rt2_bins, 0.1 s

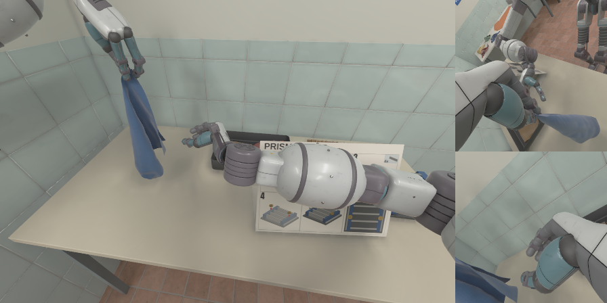R 688 176 238, 27 90 -35, 96 -29 -1, 32, tips 21 31 153, 30 84 154, 6 84 154. L 683 319 442, 19 0 -98, 44 89 9, 0, tips 17 -50 153, 32 -58 154, 6 -64 156. Base. Head 6 40. Camera 211 8 587, 76 7 -64, 10 -100 0

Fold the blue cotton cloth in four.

0 128 128 128 128 128 128 186 128 128 128 128 128 128 128 128 128 128 127 128 126 129 137 254 128 128 128 128 128 128 128 128 128 128 128 128 128 128
